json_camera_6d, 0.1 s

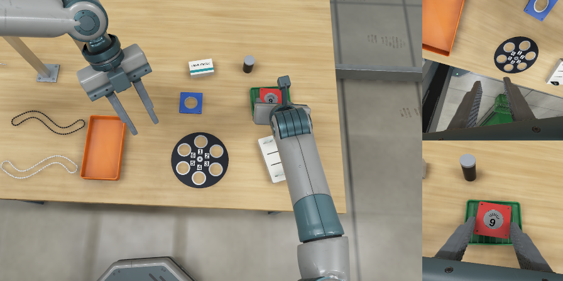R 172 -105 920, 2 -30 95, 100 5 -1, 66. L -152 -40 727, 24 66 72, 86 -48 16, 41. Camera 882, 1 -30 -96
{"right": {"position": [0.172, -0.105, 0.920], "rotation": [0.049, -0.954, -0.297, 0.999, 0.053, -0.007], "gripper": 0.066}, "left": {"position": [-0.152, -0.040, 0.727], "rotation": [-0.450, -0.579, 0.680, 0.861, -0.484, 0.158], "gripper": 0.041}}

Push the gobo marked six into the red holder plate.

{"right": {"position": [0.172, -0.103, 0.931], "rotation": [0.048, -0.953, -0.298, 0.999, 0.053, -0.009], "gripper": 0.063}, "left": {"position": [-0.152, -0.040, 0.727], "rotation": [-0.450, -0.579, 0.680, 0.861, -0.483, 0.158], "gripper": 0.041}}
